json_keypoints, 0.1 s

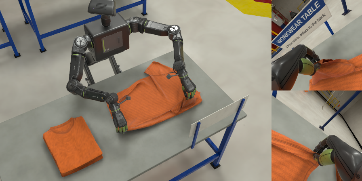R 673 -228 74, 14 -1 -99, 99 -9 14, 0, tips 16 44 122, 20 57 126, 4 56 125, -12 51 122, -28 53 109. L 698 242 137, 13 0 -99, -99 -5 -13, 0, tips 16 -44 122, 22 -58 125, 3 -56 124, -13 -52 122, -28 -54 109. Base. Camera 1631 -672 1721, -56 31 -77, 50 87 -1
{"right": {"points": [655.4, -226.7, 192.7, 662.7, -226.9, 72.5, 682.5, -228.6, 75.4], "thumb": [16.4, 43.7, 122.2], "index": [20.4, 57.3, 125.7], "middle": [4.3, 56.0, 125.0], "ring": [-12.5, 51.2, 121.8], "little": [-27.7, 52.9, 109.5]}, "left": {"points": [682.1, 241.6, 255.6, 688.2, 241.6, 135.4, 708.0, 242.6, 138.0], "thumb": [16.3, -43.8, 122.1], "index": [21.6, -57.6, 125.5], "middle": [3.5, -55.8, 124.2], "ring": [-12.7, -52.0, 121.8], "little": [-27.8, -54.0, 109.4]}, "base": [0.0, 0.0, 0.000]}

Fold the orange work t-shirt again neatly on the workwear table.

{"right": {"points": [653.1, -226.2, 195.1, 660.4, -226.4, 74.9, 680.1, -228.1, 77.7], "thumb": [17.6, 59.5, 115.0], "index": [19.9, 44.2, 120.6], "middle": [4.0, 51.2, 122.8], "ring": [-12.5, 51.8, 121.8], "little": [-27.5, 53.6, 109.5]}, "left": {"points": [679.2, 243.4, 260.3, 686.0, 242.9, 140.1, 705.8, 243.9, 142.9], "thumb": [17.9, -58.9, 115.6], "index": [20.4, -45.1, 120.7], "middle": [3.9, -52.0, 122.4], "ring": [-12.7, -51.9, 121.8], "little": [-27.7, -53.9, 109.4]}, "base": [0.0, 0.1, 0.000]}
